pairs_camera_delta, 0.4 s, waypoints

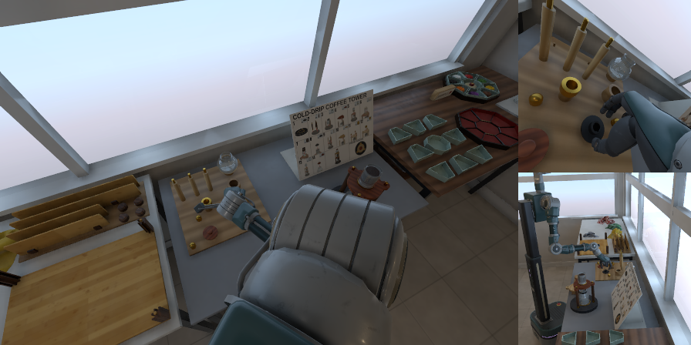R -105 134 881, 0 61 80, -11 -79 60, 48, tips 15 15 125, 24 78 125, 6 78 125, -10 41 65, -21 39 59. Base. Head -61 53. Camera 844, 0 -60 -80

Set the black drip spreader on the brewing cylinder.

position x=-1 y=+13 z=+17 rotation rx=+0.1 ry=+0.0 rz=+0.0 grip=-13 thumb thumb_x=+0 thumb_y=+7 thumb_z=+0 index index_x=+0 index_y=-8 index_z=+0 middle middle_x=+0 middle_y=-8 middle_z=+0 ring ring_x=+0 ring_y=+0 ring_z=+0 little little_x=+0 little_y=+0 little_z=+0 | base forward=+0 left=+0 turn_left=+0.0 | head pan=+0.1 tilt=+0.0
